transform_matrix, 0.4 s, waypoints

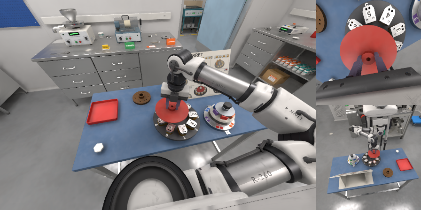R 567 -130 159, 0 1 -100, -34 -94 -1, 35. Base. Head -9 49. Camera 247 -12 550, 65 -10 -75, -15 -99 0
matrix: 0.942 -0.336 0.001 0.567 -0.336 -0.942 0.010 -0.130 -0.003 -0.010 -1.000 0.159; gripper: 0.035
base: 0.000 0.000 0.000
head: -0.149 0.851

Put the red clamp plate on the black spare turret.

matrix: 0.942 -0.337 0.002 0.576 -0.337 -0.942 0.004 -0.169 0.000 -0.004 -1.000 0.132; gripper: 0.026
